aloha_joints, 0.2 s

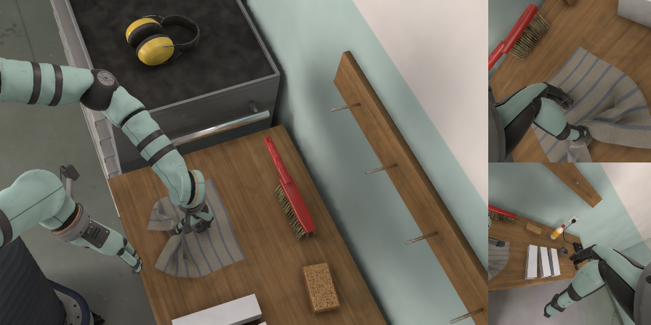R joints 128 26 -103 93 -111 75 -106, 461 80 1214, 0 0 -100, 100 0 0, 81, tips 13 -10 103, 18 89 104, 3 90 105. L joints 44 48 -55 70 82 -84 97, 493 321 852, -35 -33 -88, -63 -61 48, 46, tips 12 -10 105, 18 -69 105, 3 -68 105. Torso joints 364. Camera 760 -220 2244, -13 48 -87, 92 38 7
[0.761, 0.840, -0.956, 1.214, 1.438, -1.463, 1.689, 0.57, 0.012, -0.010, 0.105, 0.018, -0.069, 0.105, 0.003, -0.068, 0.105, 2.243, 0.450, -1.792, 1.617, -1.946, 1.312, -1.855, 1.00, 0.013, -0.010, 0.103, 0.018, 0.089, 0.104, 0.003, 0.090, 0.105, 0.364]

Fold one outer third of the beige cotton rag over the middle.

[0.771, 0.851, -0.950, 1.218, 1.455, -1.480, 1.688, 0.57, 0.013, -0.010, 0.105, 0.018, -0.068, 0.105, 0.003, -0.069, 0.105, 2.243, 0.450, -1.792, 1.617, -1.946, 1.312, -1.855, 1.00, 0.013, -0.010, 0.103, 0.018, 0.089, 0.104, 0.003, 0.090, 0.105, 0.364]
